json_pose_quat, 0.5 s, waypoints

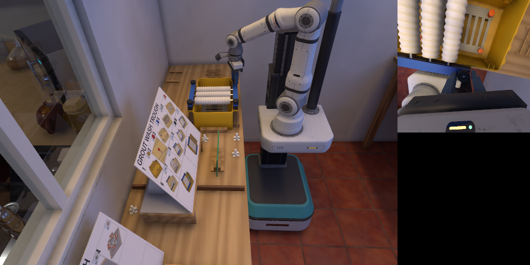R -115 -264 168, 1 1 -100, -96 -29 -1, 35. Base. Camera 1164 -298 964, -73 -11 -67, -8 99 -8
{"arm": {"position": [-0.115, -0.264, 0.168], "rotation": [0.004, -0.802, 0.597, -0.001], "gripper": 0.035}, "base": [0.000, 0.000, 0.000]}

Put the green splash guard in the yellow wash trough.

{"arm": {"position": [-0.056, -0.274, 0.208], "rotation": [0.003, -0.847, 0.532, 0.000]}}
